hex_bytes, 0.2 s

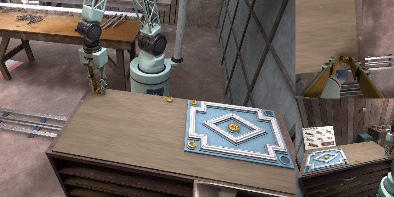R -269 743 987, 0 100 0, -91 0 41, 43. Base. Camera 786, 1 64 77, 100 -1 0

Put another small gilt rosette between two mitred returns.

800800800800800800DB9800800800
